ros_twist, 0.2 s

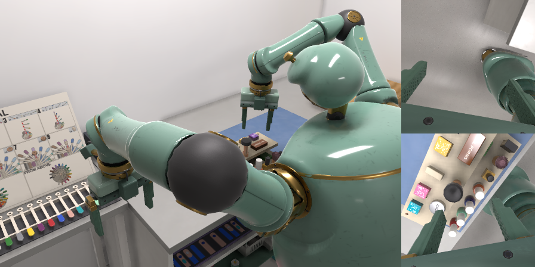R 418 -90 200, 2 1 -100, -75 -66 -2, 65. L 328 438 217, 0 0 -100, 0 -100 0, 110. Base. Camera -184 672 745, 64 -56 -52, -66 -75 0

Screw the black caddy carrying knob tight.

right_twist: {linear: {x: -0.124, y: -0.042, z: 0.043}, angular: {x: -0.01, y: 0.01, z: 0.71}}
right_gripper: {position: 0.065}
left_twist: {linear: {x: 0.000, y: 0.000, z: 0.000}, angular: {x: 0.00, y: 0.00, z: 0.00}}
left_gripper: {position: 0.110}
cmd_vel: {linear: {x: 0.000, y: 0.000}, angular: {z: 0.00}}
